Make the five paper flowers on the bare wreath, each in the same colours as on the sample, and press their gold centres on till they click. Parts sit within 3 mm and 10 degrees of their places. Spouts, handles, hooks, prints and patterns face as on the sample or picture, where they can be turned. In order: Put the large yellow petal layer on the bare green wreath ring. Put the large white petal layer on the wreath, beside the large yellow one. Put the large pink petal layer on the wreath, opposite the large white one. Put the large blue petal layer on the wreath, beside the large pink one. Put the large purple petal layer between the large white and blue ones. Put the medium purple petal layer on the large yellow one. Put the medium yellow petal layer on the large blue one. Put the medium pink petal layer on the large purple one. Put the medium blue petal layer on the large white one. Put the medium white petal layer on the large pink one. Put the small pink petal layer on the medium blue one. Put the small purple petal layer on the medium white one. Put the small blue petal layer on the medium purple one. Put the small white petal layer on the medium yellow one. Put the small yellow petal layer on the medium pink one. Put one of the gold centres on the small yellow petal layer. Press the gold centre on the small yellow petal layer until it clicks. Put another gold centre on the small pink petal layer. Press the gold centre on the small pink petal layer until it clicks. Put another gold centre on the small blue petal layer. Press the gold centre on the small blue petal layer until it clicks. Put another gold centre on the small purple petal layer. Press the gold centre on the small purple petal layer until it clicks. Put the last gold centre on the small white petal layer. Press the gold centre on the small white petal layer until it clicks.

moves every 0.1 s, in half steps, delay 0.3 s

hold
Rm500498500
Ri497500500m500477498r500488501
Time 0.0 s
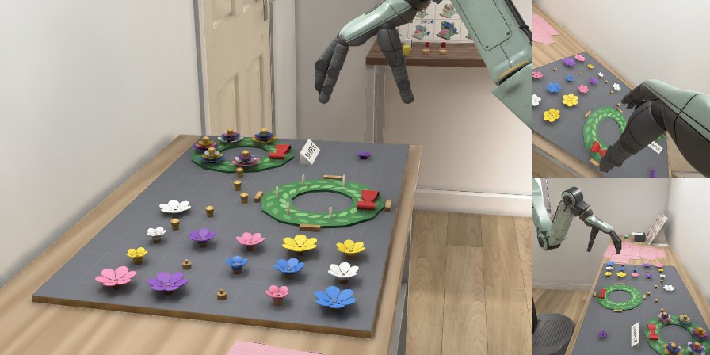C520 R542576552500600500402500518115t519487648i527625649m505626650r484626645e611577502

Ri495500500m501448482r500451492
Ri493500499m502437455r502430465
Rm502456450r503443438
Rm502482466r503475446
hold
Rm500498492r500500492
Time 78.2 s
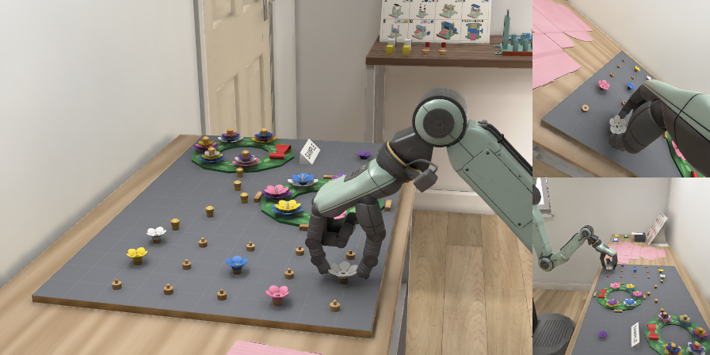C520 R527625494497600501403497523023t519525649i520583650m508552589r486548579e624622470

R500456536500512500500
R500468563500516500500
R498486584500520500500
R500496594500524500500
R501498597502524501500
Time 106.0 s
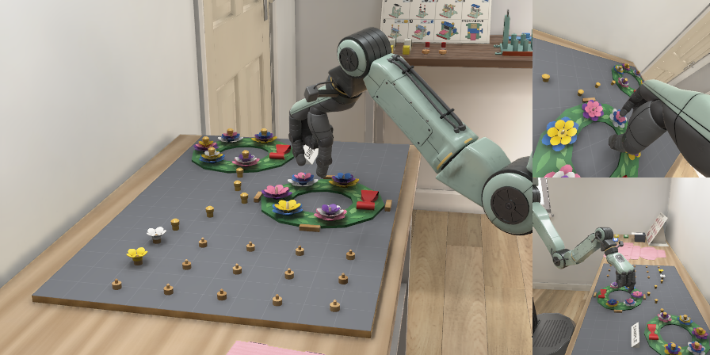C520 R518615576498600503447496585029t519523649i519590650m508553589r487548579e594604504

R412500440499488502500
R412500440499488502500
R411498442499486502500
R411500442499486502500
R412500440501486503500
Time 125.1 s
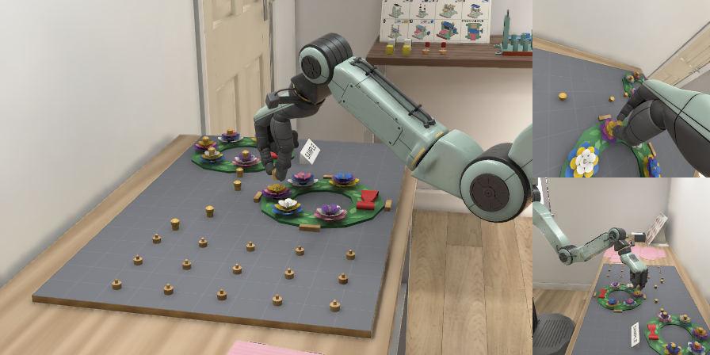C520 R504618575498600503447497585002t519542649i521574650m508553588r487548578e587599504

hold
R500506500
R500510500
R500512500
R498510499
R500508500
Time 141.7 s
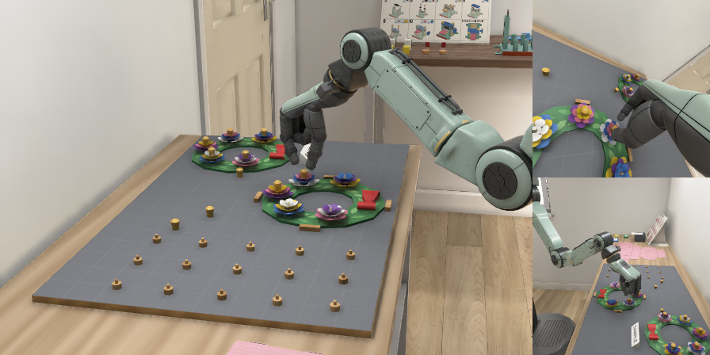C520 R516616590497600503428496569011t519535649i521577650m508552589r487548578e595599514

R427500542
R435502536502498501500
R441502533
R449506530
R459516524
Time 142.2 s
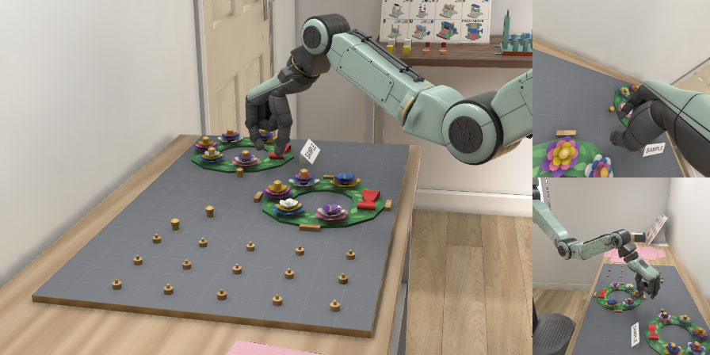C520 R499613601498600501426498568018t519530649i520581650m508553590r487548580e584583523

R465522520502498501500
R471526517
R481532511
R492532503
R497518501
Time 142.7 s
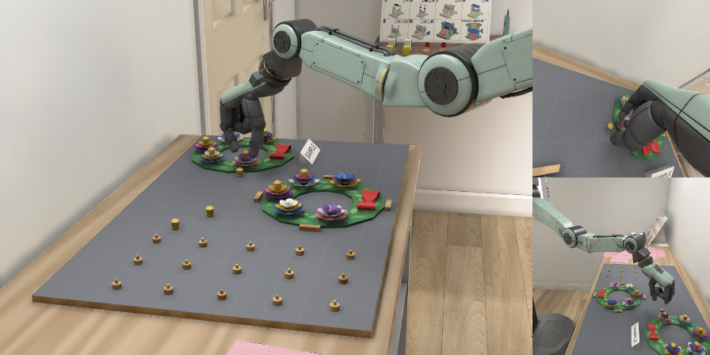C520 R486617608499600502425498566018t519530649i520581650m508553590r487548580e575566529

hold
R500500500
hold
R500506500t500504500i500496500
R500520500t500506500i500493500
R500528500t500506500i501493500
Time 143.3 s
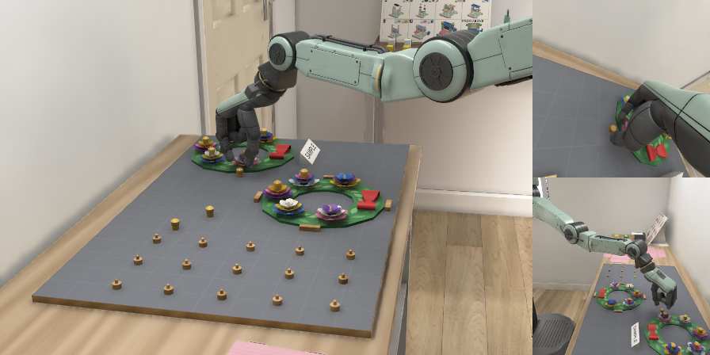C520 R485622609498600502425497566018t519530649i520581650m508553590r487548580e573561531

R500526500t500505500i501493500
R498518499t500505500i501493500
Rt500505500i501493500
R501502498t500505500i501493500
Rt500501499i500497499m500500499r500500499
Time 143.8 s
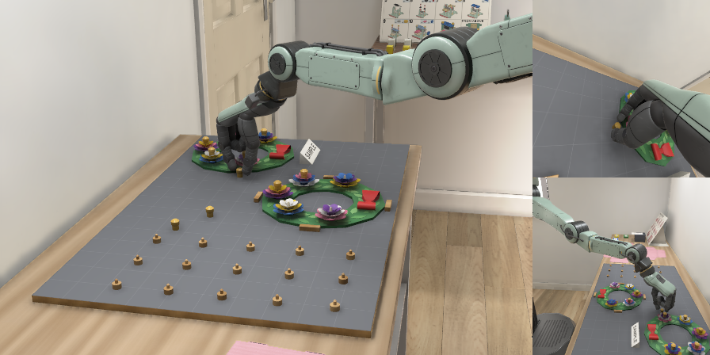C520 R485627609498600502425497566007t520537649i521574651m508553589r487548580e572559531

hold
Rm500500498
Ri500499499r500500499
R500498500
R500494500
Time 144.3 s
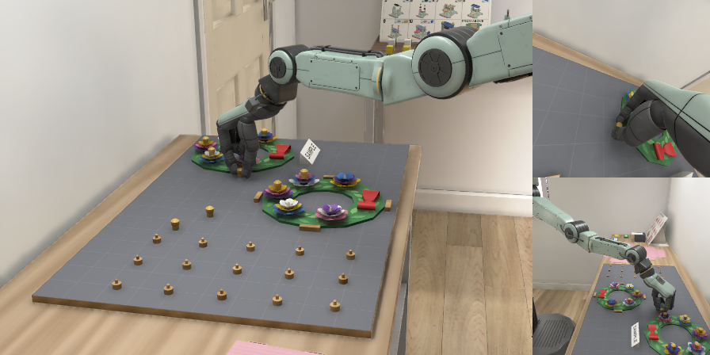C520 R485628609498600502425497566004t519538649i521569651m508553589r487548579e572560531

R500484500
R500472500
R503458499
R509444496500498500500
R522444491
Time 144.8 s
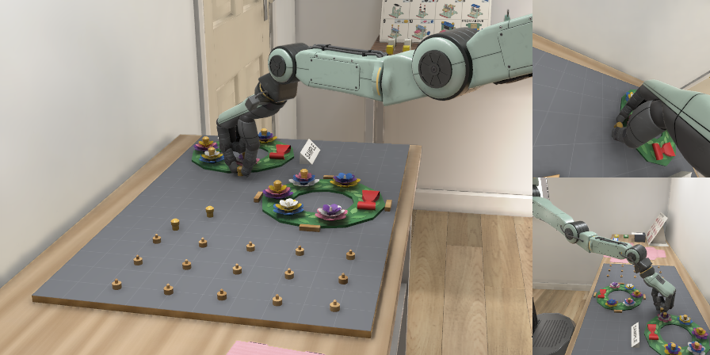C520 R485627609498600502425497566004t519538648i521570650m508553587r487548578e573560531

R536462487500498500500
R547482481
R553490480498498499500
R563494478
R573498472498496499500
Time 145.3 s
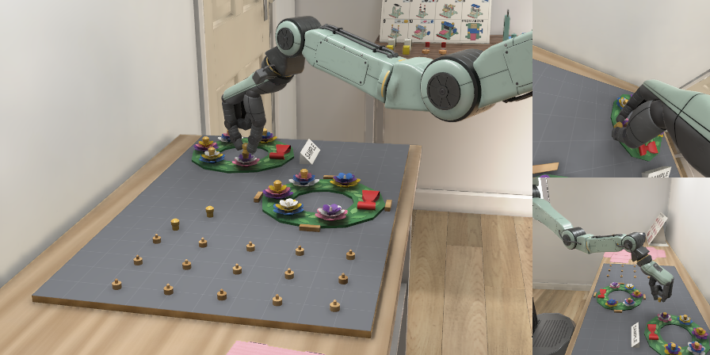C520 R489614607497600503425496566004t519538648i521570650m508553587r487548578e577570528

R581502467
R591502465498496499500
R595502463498496499500
R596504465
R589508466498496499500
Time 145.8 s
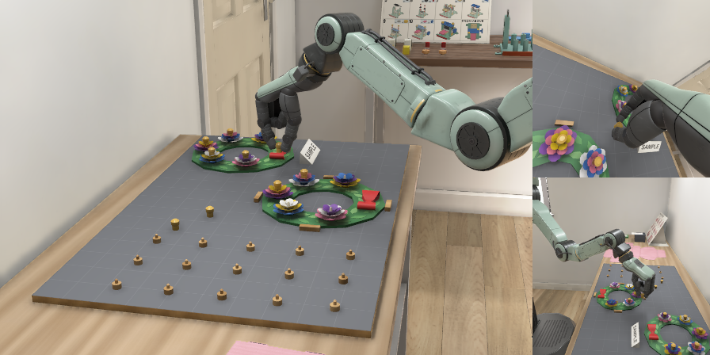C520 R507612600497600503423496564004t519538648i521570650m508553587r487548578e589588522

R578516470
R558526478497496496500
R532534489
R513530497
R503516499
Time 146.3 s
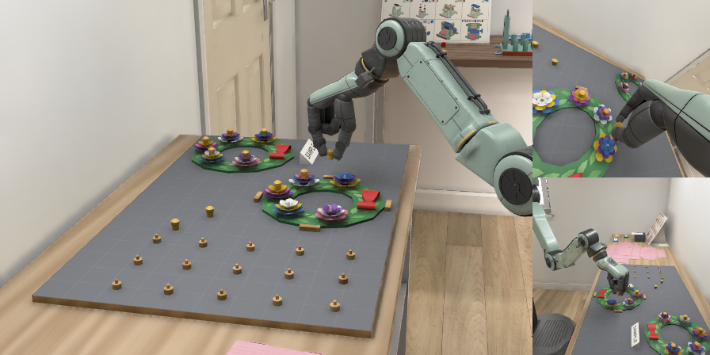C520 R532614590496600503421495561004t519538648i521570650m508553587r487548578e604603514

hold
hold
hold
R501504498
R503510499
R503512499
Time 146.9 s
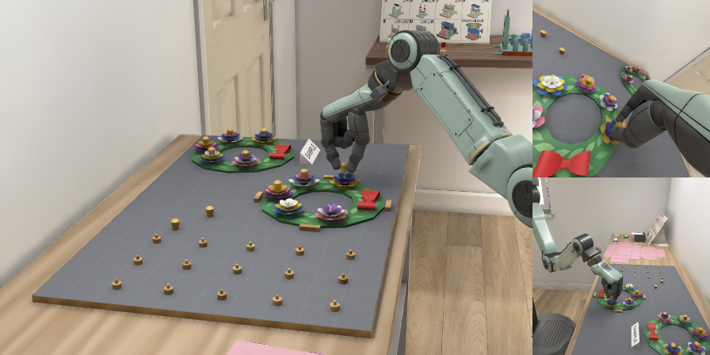C520 R536619588497600502420497560004t519538648i521570650m508553587r487548578e607606512

R500510500
R500506500
hold
R500500500
hold
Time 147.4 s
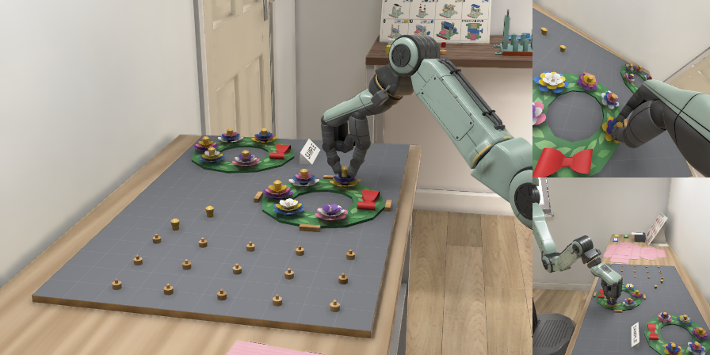C520 R537621588498600502420497560004t519538648i521570650m508553587r487548578e608607511

hold
R500502500t500501500i500499500
Rt500501500i500499500
Rt500499500i500501500
R500498500
